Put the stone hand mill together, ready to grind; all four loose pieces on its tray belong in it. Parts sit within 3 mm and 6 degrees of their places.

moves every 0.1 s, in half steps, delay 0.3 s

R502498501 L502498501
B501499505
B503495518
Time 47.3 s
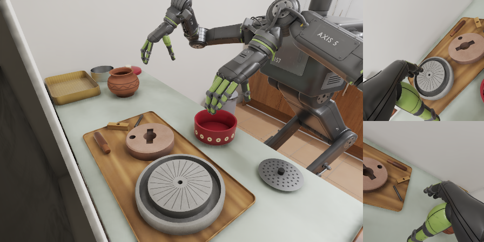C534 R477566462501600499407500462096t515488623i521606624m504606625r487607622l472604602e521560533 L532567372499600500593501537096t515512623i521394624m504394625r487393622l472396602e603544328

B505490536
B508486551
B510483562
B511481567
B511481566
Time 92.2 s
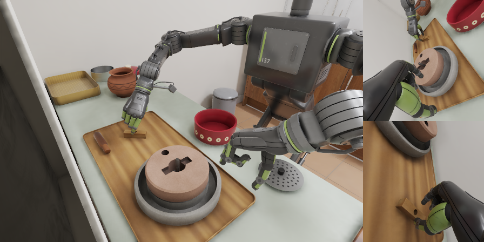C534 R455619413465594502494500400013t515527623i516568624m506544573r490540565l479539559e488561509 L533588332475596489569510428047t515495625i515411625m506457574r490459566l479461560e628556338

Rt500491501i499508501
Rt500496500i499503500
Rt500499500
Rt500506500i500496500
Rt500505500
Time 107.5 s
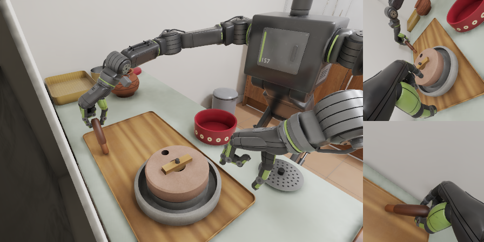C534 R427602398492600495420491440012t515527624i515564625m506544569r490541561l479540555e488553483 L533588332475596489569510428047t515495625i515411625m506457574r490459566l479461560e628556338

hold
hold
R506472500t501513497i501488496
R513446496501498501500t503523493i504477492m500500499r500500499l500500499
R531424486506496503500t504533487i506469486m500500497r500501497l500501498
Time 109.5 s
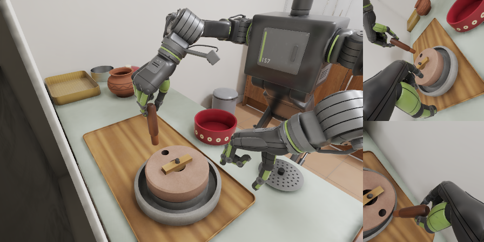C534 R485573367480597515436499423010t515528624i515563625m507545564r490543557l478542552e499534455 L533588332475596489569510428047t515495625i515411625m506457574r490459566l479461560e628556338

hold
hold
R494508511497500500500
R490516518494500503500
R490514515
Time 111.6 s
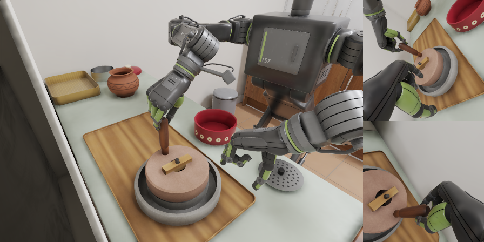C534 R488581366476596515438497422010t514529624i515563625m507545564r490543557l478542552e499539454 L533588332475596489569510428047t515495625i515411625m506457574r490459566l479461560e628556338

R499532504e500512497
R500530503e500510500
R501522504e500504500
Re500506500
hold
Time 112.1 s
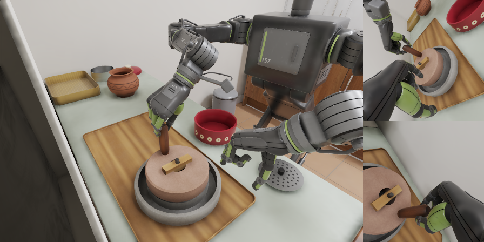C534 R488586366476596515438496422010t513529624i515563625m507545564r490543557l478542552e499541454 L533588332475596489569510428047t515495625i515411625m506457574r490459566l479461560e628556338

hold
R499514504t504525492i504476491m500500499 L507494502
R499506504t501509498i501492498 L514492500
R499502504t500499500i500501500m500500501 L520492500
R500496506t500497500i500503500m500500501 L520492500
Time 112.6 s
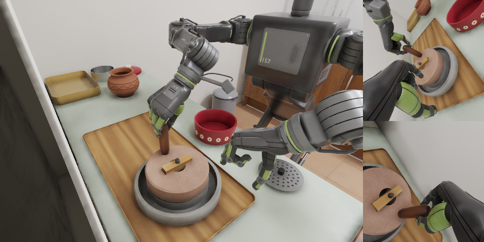C534 R488586366476596515438496422010t513529624i515563625m507545563r490543557l478542552e499541454 L533587332475596489569510428047t515495625i515411625m506457574r490459566l479461560e629556338

R500474506t500496500i500505500 L520490503
R500448506t501484500i500517500m500501503r500500503l500498503 L520490503
R504436513t502480500i500521500m500499507r500500504l500499503 L521490505
R508442523t502485500i500516500m500498508r500499504l501498505 L520490503
R512462547i500507500m500499506r501497504l500500503 L518490502
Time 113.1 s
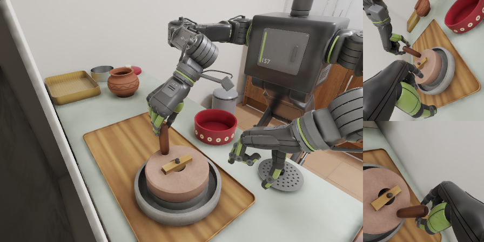C534 R488581366476596515438497422021t513522624i515571626m507545565r490543557l478541552e499538455 L538586331475596489569510428047t515495625i515411625m506457574r490459566l479461560e634556337

R519480568i500501500m500500504r501497504l500500503 L518490502e516492499
R523490581r500498503l500500502 L518492502e516492499
R524490582r500500503l501499503 L518490502
R523490581l501499502 L520492503
R522492577e482492553 L518492502
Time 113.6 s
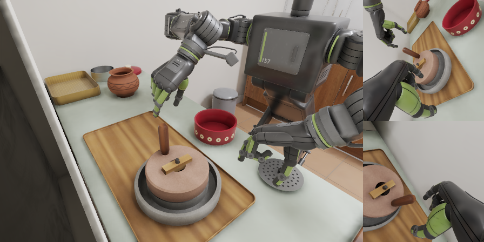C534 R492573379476596515438497422043t515507624i515587626m507544574r490539564l478540558e494534465 L544584331475596489569510428047t515495625i515411625m506457574r490459566l479461560e639554337

R515496550 L511494503
R505498520
hold
hold
hold
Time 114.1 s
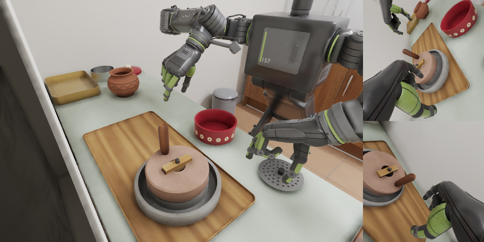C534 R496571394476596515438497422043t515507624i515587626m507544574r490540566l479539560e490533476 L547583331475596489569510428047t515495625i515411625m506457574r490459566l479461560e642554337

hold
L501494504
hold
hold
hold
hold
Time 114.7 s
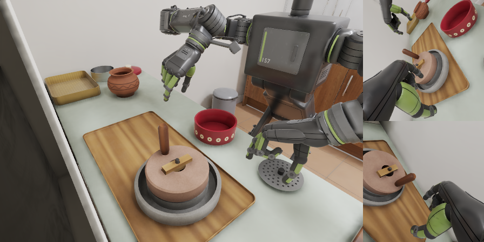C534 R496571394476596515438497422043t515507624i515587626m507544574r490540566l479539560e490533476 L547582331475596489569510428047t515495625i515411625m506457574r490459566l479461560e642554337

hold
hold
L500498503
hold
hold
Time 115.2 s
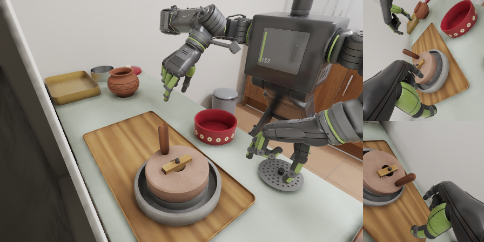C534 R496571394476596515438497422043t515507624i515587626m507544574r490540566l479539560e490533476 L547582331475596489569510428047t515495625i515411625m506457574r490459566l479461560e642554337

hold
hold
hold
hold
hold
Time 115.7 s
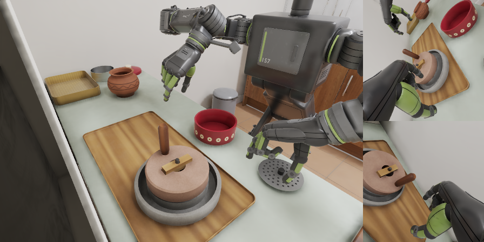C534 R496571394476596515438497422043t515507624i515587626m507544574r490540566l479539560e490533476 L547582331475596489569510428047t515495625i515411625m506457574r490459566l479461560e642554337

done
